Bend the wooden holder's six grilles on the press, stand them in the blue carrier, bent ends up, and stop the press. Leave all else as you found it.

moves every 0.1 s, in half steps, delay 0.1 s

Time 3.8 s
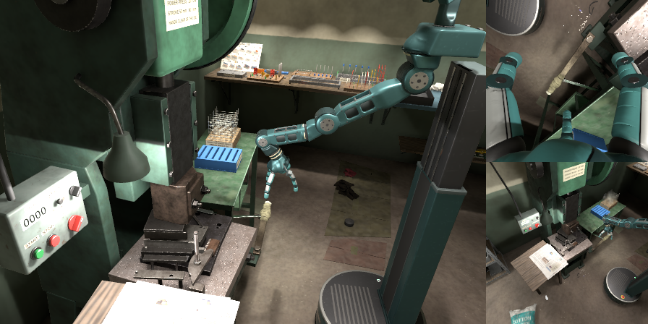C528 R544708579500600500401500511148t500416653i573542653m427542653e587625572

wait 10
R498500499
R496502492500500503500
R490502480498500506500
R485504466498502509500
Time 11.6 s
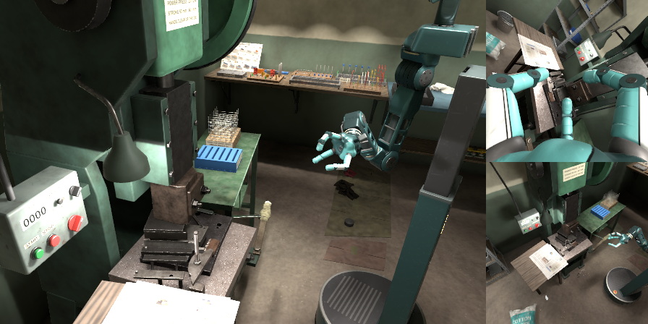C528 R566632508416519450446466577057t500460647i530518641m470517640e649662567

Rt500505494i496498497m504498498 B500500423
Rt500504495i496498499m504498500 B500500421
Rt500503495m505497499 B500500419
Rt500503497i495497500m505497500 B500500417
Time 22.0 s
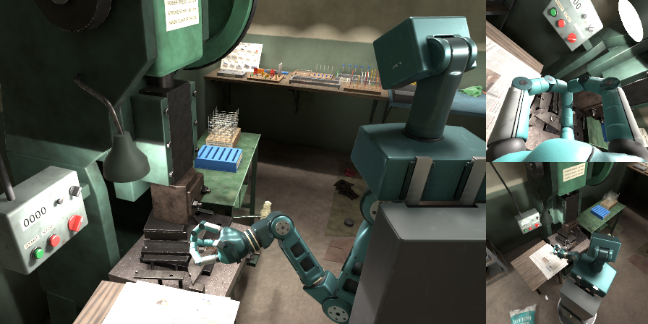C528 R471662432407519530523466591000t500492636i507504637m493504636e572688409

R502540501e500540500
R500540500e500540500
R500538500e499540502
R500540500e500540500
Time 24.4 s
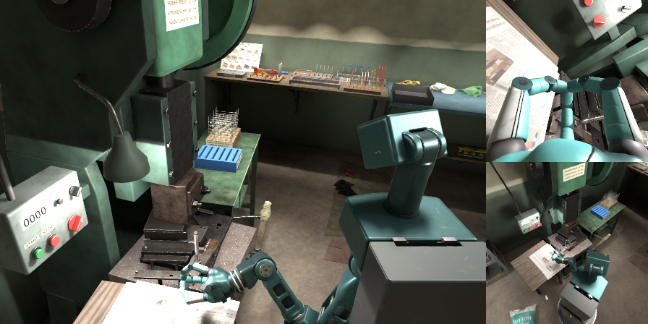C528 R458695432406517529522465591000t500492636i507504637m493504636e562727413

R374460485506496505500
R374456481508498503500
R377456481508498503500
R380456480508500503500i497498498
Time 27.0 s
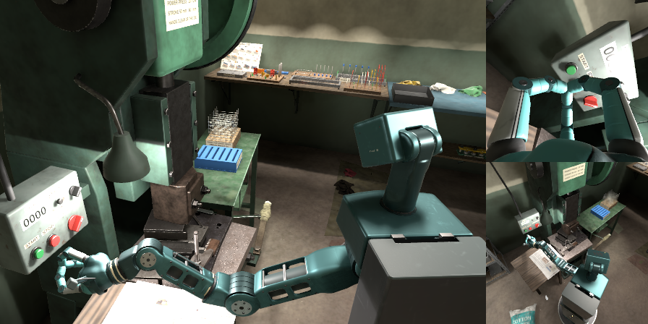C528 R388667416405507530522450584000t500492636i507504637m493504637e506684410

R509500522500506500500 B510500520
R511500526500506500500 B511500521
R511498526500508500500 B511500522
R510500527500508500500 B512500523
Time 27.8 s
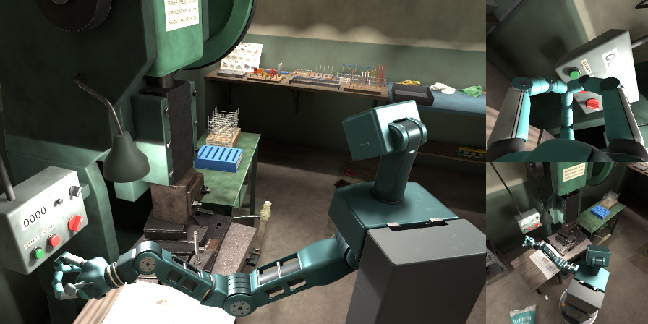C528 R388667411404507528520450584000t500492636i507504637m493504637e504688413

R511498538500510500500m504498498 B512500523
R511500538500510500500 B512500522
R510500537500508500500i496498497 B511500521
R510500537500508500500t500502499 B510500520
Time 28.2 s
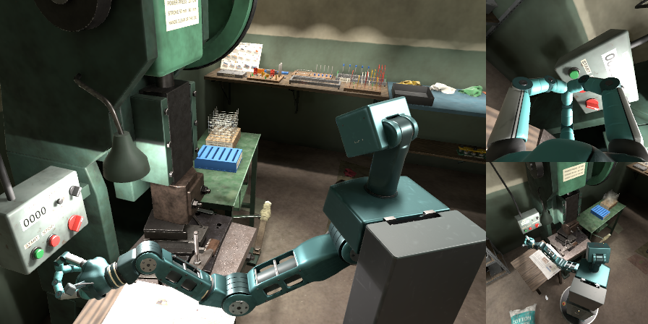C528 R388667412404507528521450584000t500492636i507504637m494504637e503690415

R509498534500508500500 B509500518
R508500533500508500500 B509500516
R508500533500508500500 B508500514
R506502532500508500500 B506500512
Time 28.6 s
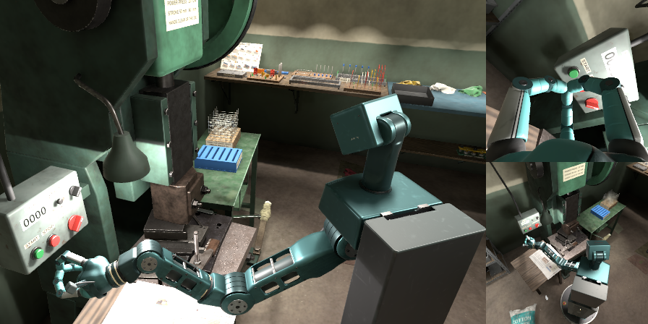C528 R388667413404507528521450584000t500492636i507504637m494504637e502691417

R504500528500506500500 B505500510
R505498524500506500500 B504500507
R504498521 B503500505
R503500520500504500500
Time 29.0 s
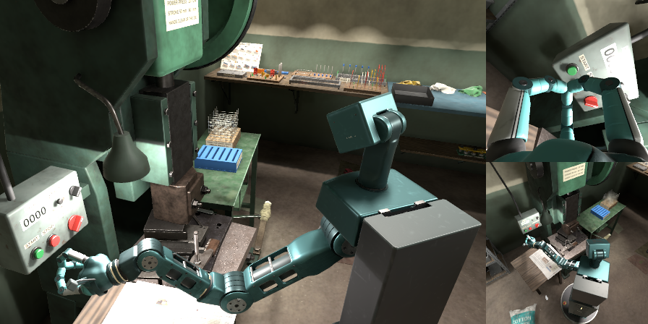C528 R389667415405508530522450584000t500492636i507504637m494504637e501692419

R501500516
R500500513
hold
R501500506
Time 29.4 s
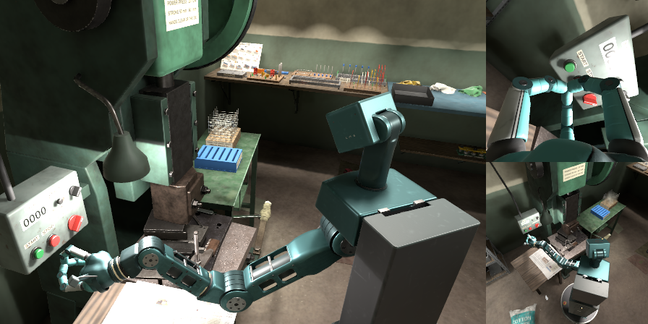C528 R389667418405508531523450583000t500492636i507504637m494504637e501693420

hold
hold
R500498497
hold
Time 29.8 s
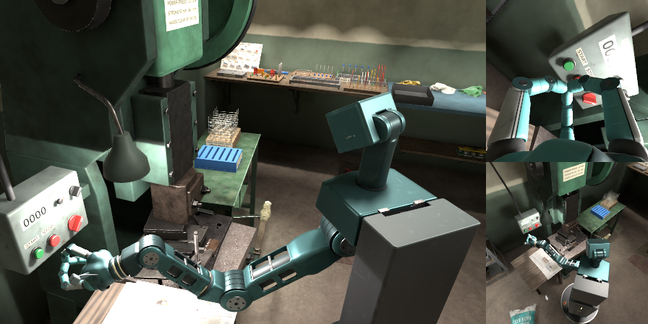C528 R389667419405508531523450583000t500492636i507504637m494504637e501693420

hold
hold
R485500506
R468502513
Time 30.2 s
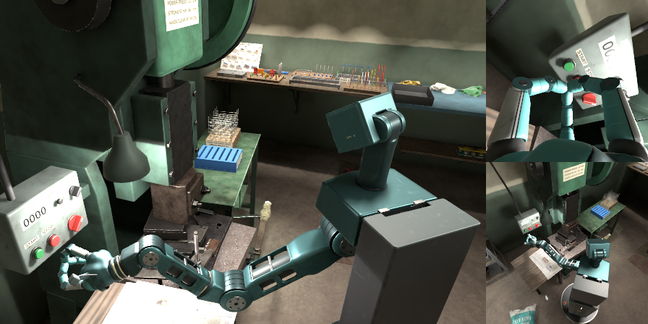C528 R389667419405508531523450583000t500492636i507504637m494504637e501693420

R447502521
R434504525
R436504525500500503500
R447504521
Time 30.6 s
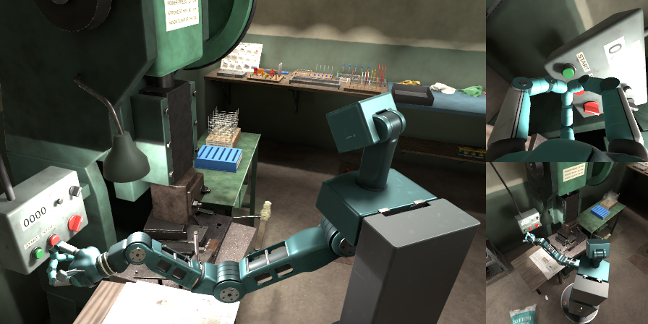C528 R378668423405508531524450583000t500492636i507504637m494504637e496685423

R459502514
R469500512
R478502509
R482502507m503498498
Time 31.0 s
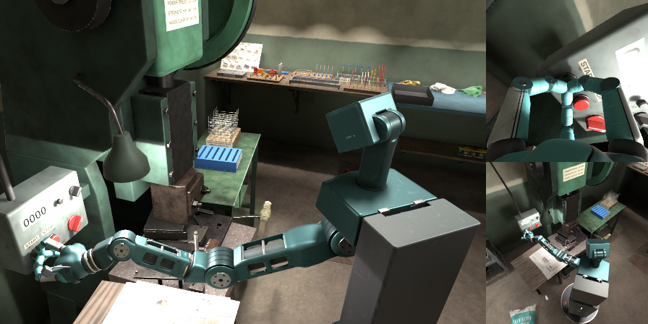C528 R369668427405506532524450583000t500492636i507504637m494504637e491675425

R488502506i497498498
R496502502t500501500
R522500494
R549498484
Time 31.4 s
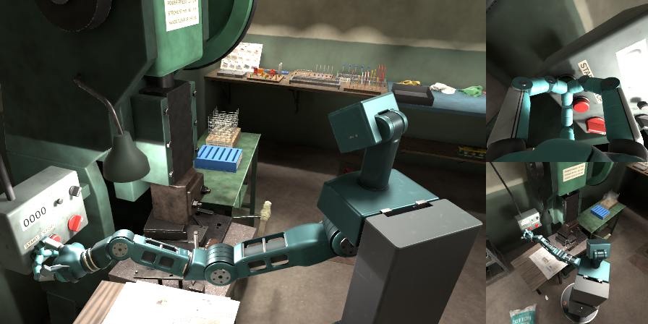C528 R368668427405506531524450583000t500492635i507504636m494504636e490674425

R559496481m502499498
R551494485i497498498
R527498490
R508502496
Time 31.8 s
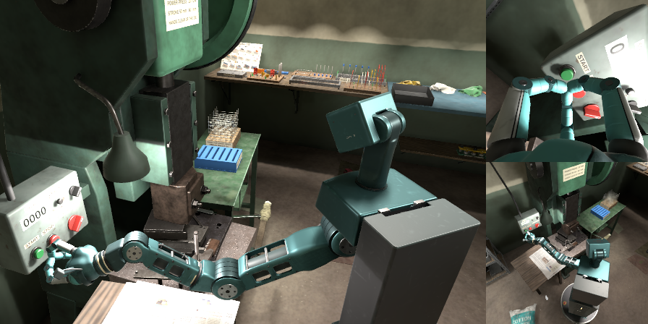C528 R377668424405506531524450583000t500492636i507504637m493504636e496685423

hold
Rm503498498
hold
hold
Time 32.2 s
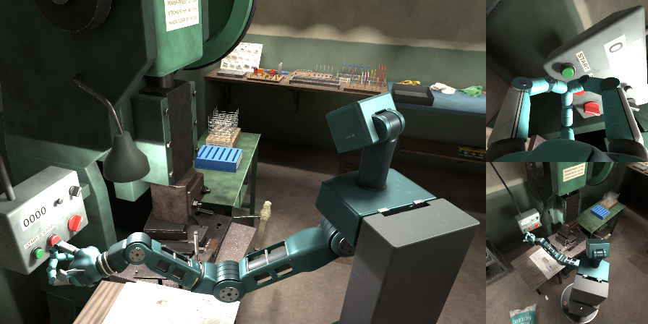C528 R379668423405507531524450583000t500492636i507504637m493504636e497686423

hold
hold
hold
hold
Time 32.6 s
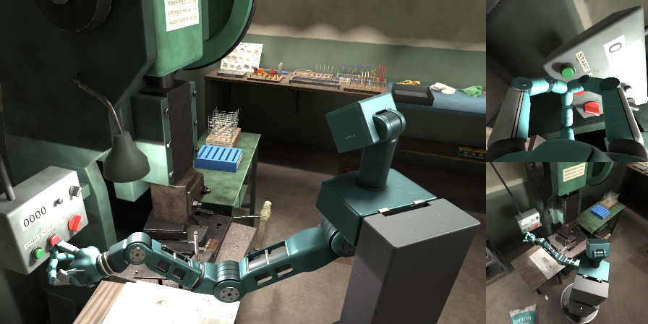C528 R379668423405506531524450583000t500492636i507504637m493504636e497686423

hold
hold
hold
hold
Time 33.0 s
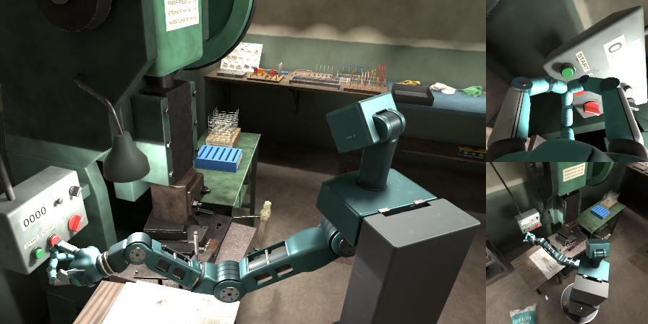C528 R380668423405506531524450583000t500492636i507504637m493504636e497686423

hold
hold
hold
hold
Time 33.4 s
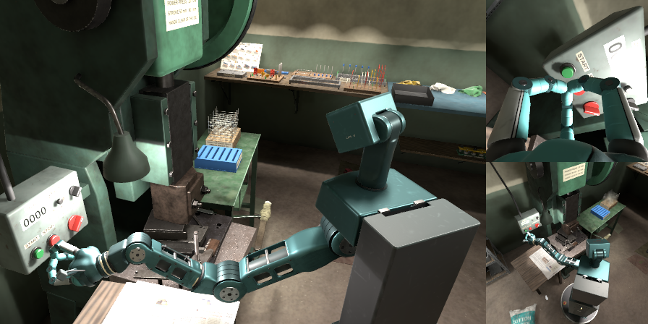C528 R380668423405506531524450583000t500492636i507504637m493504636e497686423

hold
hold
hold
hold
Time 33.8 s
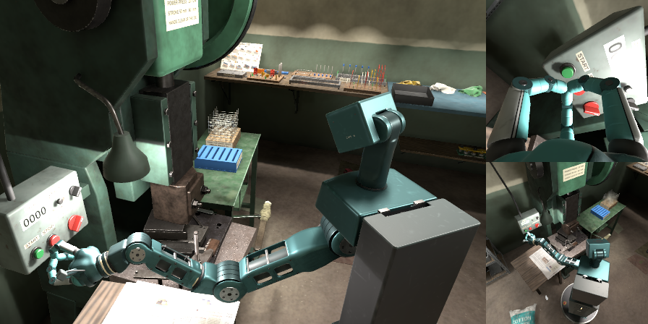C528 R380668423405506531524450583000t500492636i507504637m493504636e497686423

hold
hold
hold
hold
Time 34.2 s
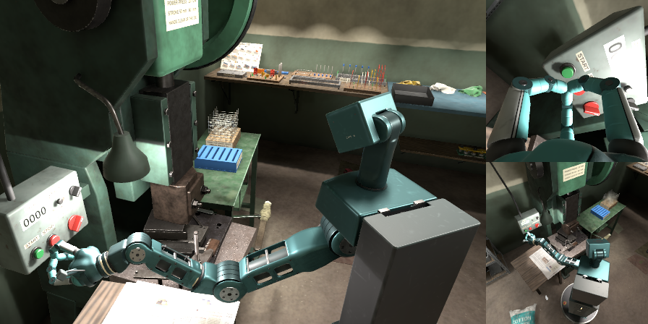C528 R380668423405506531524450583000t500492636i507504637m493504636e497686423

hold
hold
hold
hold
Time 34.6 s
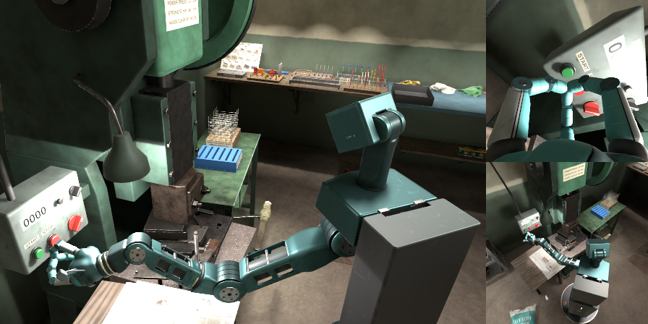C528 R380668423405506531524450583000t500492636i507504637m493504636e497686423

hold
hold
hold
hold
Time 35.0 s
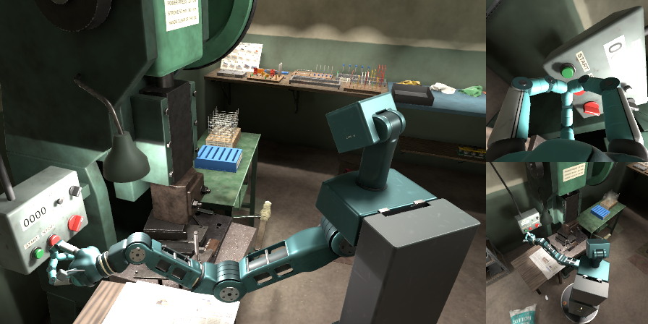C528 R380668423405506531524450583000t500492636i507504637m493504636e497686423

hold
hold
hold
hold
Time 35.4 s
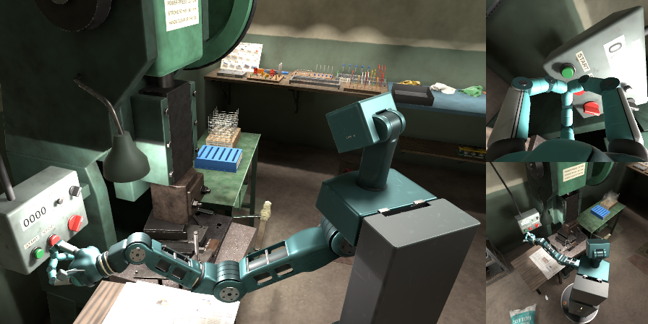C528 R380668423405506531524450583000t500492636i507504637m493504636e497686423

hold
hold
hold
hold
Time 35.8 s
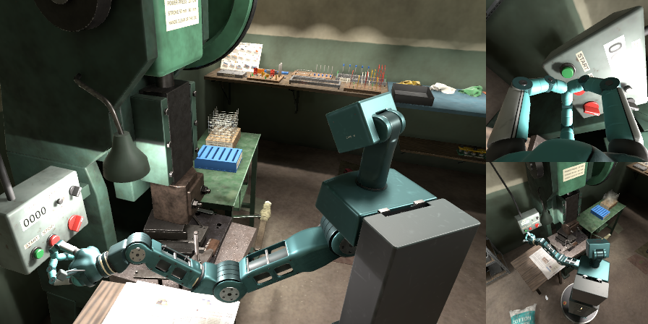C528 R380668423405506531524450583000t500492636i507504637m493504636e497686423

hold
hold
hold
hold
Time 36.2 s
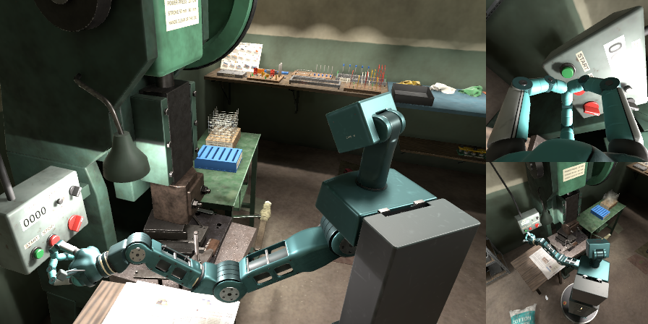C528 R380668423405506531524450583000t500492636i507504637m493504636e497686423

hold
hold
hold
Rm504498498
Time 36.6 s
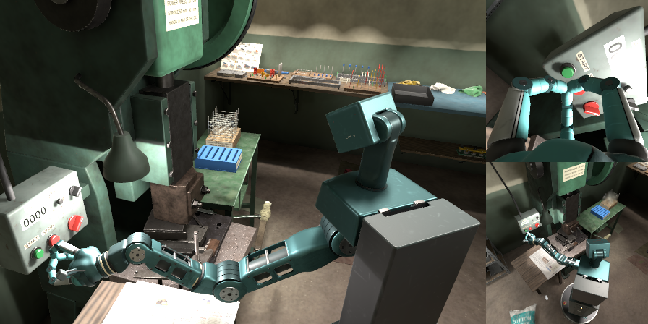C528 R380668423405506531524450583000t500492636i507504637m493504636e497686423

hold
hold
Rt500502499
hold
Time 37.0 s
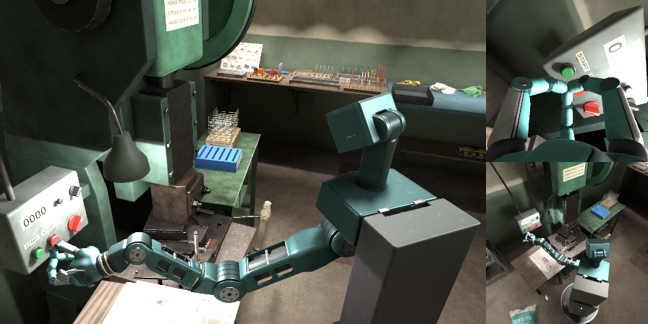C528 R380668423405506531524450583000t500492636i507504637m494504637e497686423

hold
hold
hold
hold
